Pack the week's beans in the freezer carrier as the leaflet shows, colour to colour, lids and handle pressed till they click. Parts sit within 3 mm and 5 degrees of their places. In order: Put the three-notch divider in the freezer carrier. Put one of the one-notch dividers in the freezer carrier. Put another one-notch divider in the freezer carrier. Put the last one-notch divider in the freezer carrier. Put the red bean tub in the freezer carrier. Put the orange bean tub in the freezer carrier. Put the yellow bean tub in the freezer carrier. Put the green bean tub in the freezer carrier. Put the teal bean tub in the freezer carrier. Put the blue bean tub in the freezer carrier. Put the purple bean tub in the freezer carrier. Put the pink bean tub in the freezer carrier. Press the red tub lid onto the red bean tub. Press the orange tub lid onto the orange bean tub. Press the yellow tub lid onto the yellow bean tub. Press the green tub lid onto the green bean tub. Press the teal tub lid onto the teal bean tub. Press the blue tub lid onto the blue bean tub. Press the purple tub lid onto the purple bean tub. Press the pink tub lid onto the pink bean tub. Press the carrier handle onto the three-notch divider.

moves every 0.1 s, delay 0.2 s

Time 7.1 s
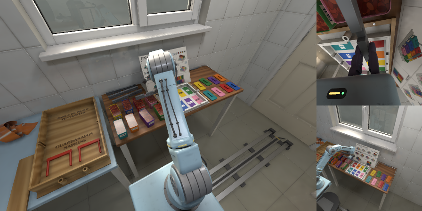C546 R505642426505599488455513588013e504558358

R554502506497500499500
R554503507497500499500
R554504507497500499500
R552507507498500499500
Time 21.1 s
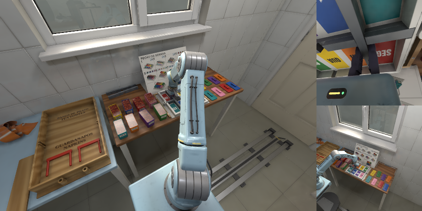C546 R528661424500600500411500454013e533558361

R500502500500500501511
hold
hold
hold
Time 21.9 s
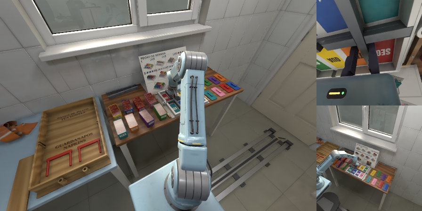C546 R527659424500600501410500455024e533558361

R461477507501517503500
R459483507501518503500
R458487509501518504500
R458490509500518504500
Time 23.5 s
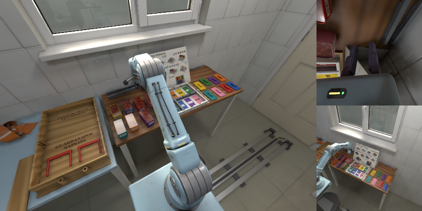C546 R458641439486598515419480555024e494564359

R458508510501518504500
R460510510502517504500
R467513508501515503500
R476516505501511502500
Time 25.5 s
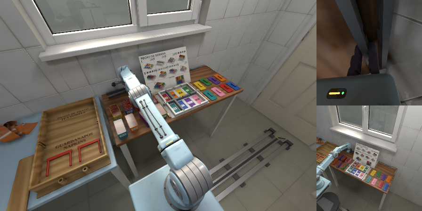C546 R436660452485596523449472581014e478602367

hold
hold
hold
R504494493
R508487486500499500500
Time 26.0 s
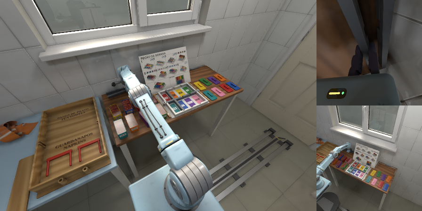C546 R436660452485596523449472581013e478601367

R510482481
R514481478
R518477472500498500500e512445481
R522473468500497500500e517444479
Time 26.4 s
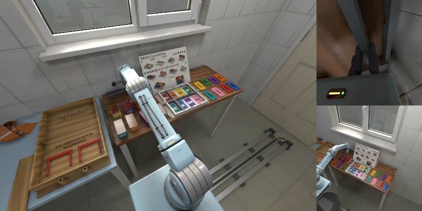C546 R439656447485596523448472581013e478586363

R527471466499496499500
R531472466499493499500
R536473468499490499500
R540477474499487499500
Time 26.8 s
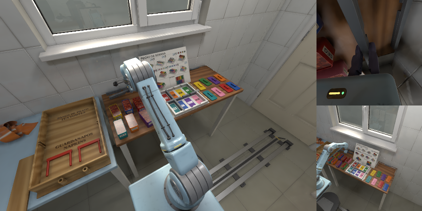C546 R448645434484596523445472579013e485563353

R543483481499484500500
R544489489499482500500
R542496497499481499500
R538502503499481499500
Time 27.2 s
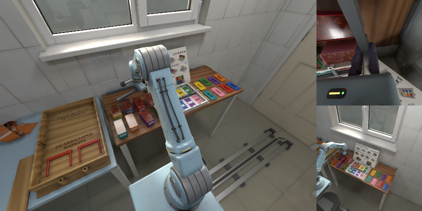C546 R465635422481596519431473567013e499546346

R537504506499481500500
R537504508499482500500
R537505509499482500500
R537505508499481499500
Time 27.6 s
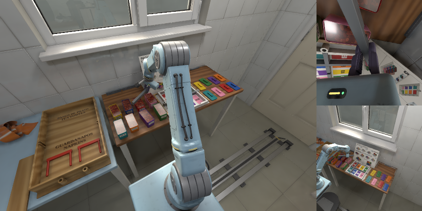C546 R482635421477597512414474545013e514544348

R538504508499481499500
R539505509499481500500
R540505511500481500500
R539505511500481500500
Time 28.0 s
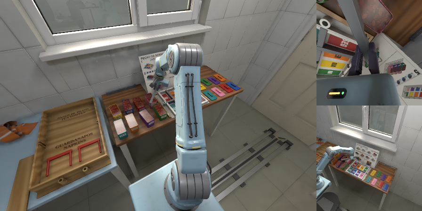C546 R498637425476597504405476519013e525548354

R541505512500481499500
R541506513499482499500
R542506513499481500500
R542508513500481500500
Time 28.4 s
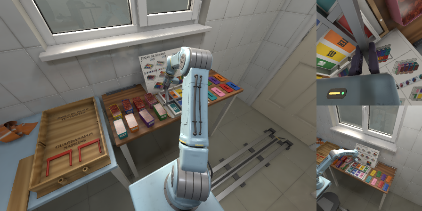C546 R516639430476597496403476491013e536555359

R541512512500482499500
R533516510500485499500
R522520507500490500500
R513518504500495500500
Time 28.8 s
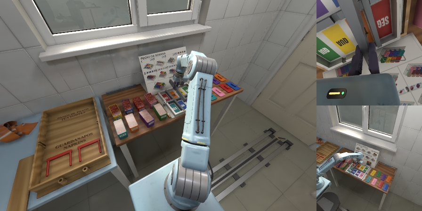C546 R534643435479597489409477465013e545565365

R504510502500498500500
hold
R500499500
hold
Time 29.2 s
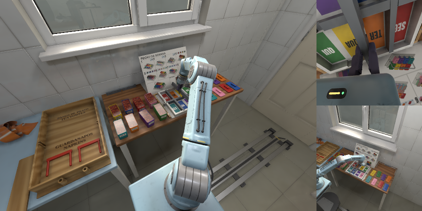C546 R540649437480597486413476456013e548572368

hold
R504503493
R507507486501500499500
R507508487
R504507492
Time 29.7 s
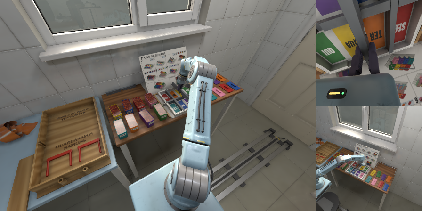C546 R541650436481597486413477456013e549571367

R501505497
R500503499
R499503502
R498502504501500500500
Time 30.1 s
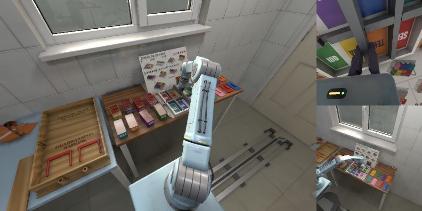C546 R543653432481597487413478456013e551568365

R499502502501500501500
R500502501502500501500
R501503501503500499500
R502503502504500496500
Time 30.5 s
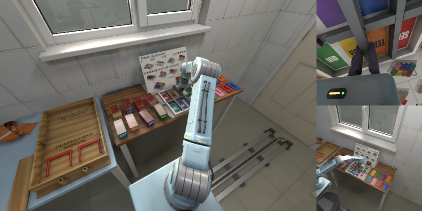C546 R543654433481597489413478455013e551569366

R501505501505500492500
R500506501506500488500e488489496
R500507501506500489500e488492498
R500505501505500493500
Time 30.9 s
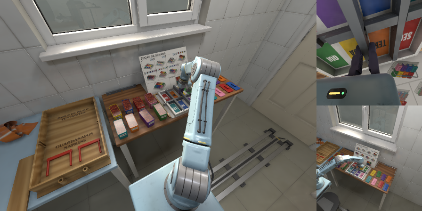C546 R543655433486599493412485455013e549567365

R501504500503500495500
R501505498501500497500
R501509499
R500513500
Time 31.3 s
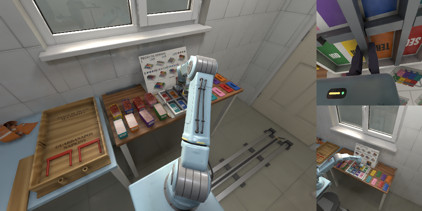C546 R543657433499600500411499454013e545563364

R500508500
hold
hold
R500501500501500500511
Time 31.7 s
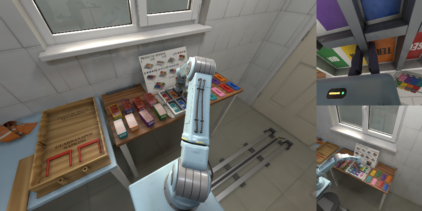C546 R543660433500600500411500454013e544565365

hold
hold
hold
R497493500500501501500
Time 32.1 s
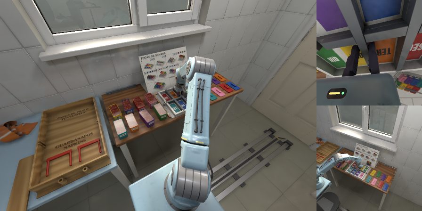C546 R543660433500600500411500454024e544565365

R492480499500502501500
R481471499501507502500
R467473499501512504503
R457478500501516506500
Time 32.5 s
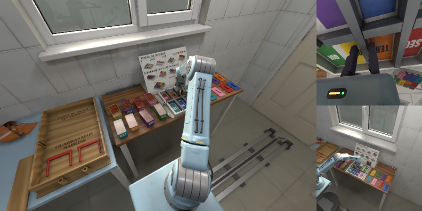C546 R541656432499600500410500456024e543562363

R454484501502517507500
R454489501502517506500
R453492501502518506500
R453493502502518507500
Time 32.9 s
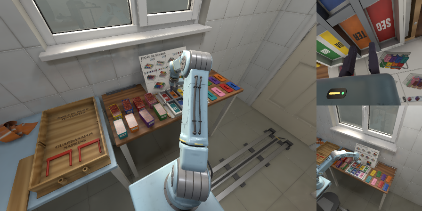C546 R525647433492600504403493476027e536556360

R454493503502517507500
R454495504501517506500
R454496505501517506500
R453497506502517506500
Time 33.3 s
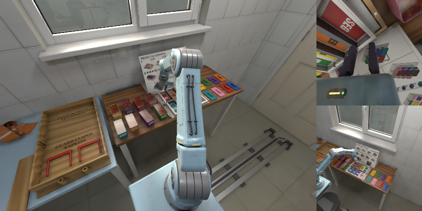C546 R504643434484598510401484502027e526554359

R453498507502517506500
R454498508502517506500
R455498510502518506500
R454499510502518507500
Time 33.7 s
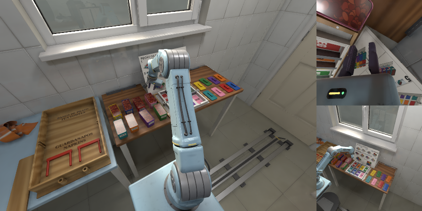C546 R484642436479596518407475527027e514555358

R454500511502517507500
R455500513502517506500
R455501513502517506500
R454502513502517506500
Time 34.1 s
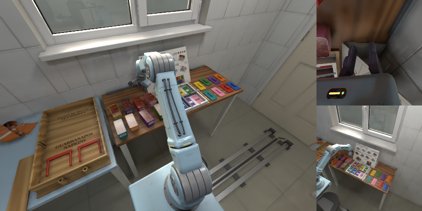C546 R463641441476593526421465550027e501559358

R455503513502517506500
R454506513503517506500
R458508512503517506500
R463511510502514505500
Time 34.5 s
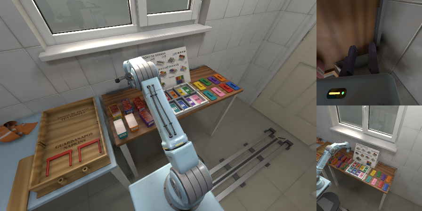C546 R443642447475590535440457567027e486569358

R474515508501510503500
R486514505501506502500
R495507502
hold
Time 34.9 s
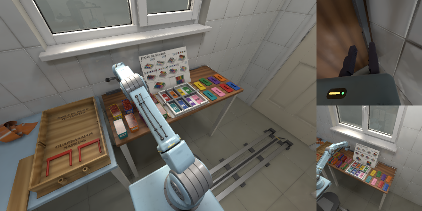C546 R428647451477588543458452577027e474583358

R500500500
hold
R499505503
R497514509499500500500
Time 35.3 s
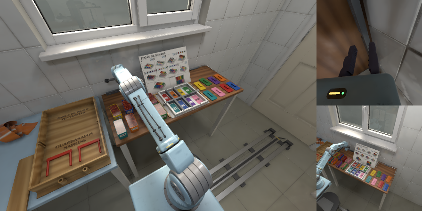C546 R426648452477587544460451577027e473585359

R496522512
R496522511
R498516506499501499500
R502511498497501498500
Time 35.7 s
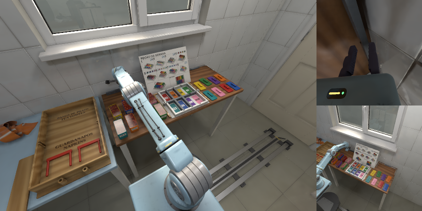C546 R425655455478588543460452578027e473594362

R505506490494500497500
R507503486492499496500
R508502485492500496500
R508502484492500496500
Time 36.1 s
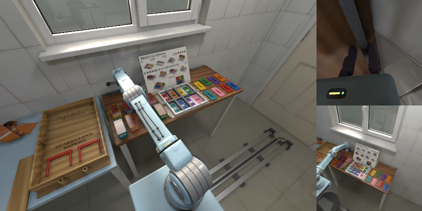C546 R426659454481591537459458581027e473601363

R508502484491500496500
R508503485491500495500
R508503485492500495500
R507503485492500496500
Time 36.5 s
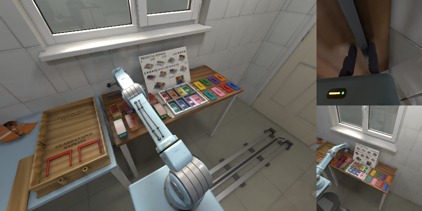C546 R429660447487596525456471585027e473597362

R508501489493500497500
R510501498495500498500
R514501505
R517501508
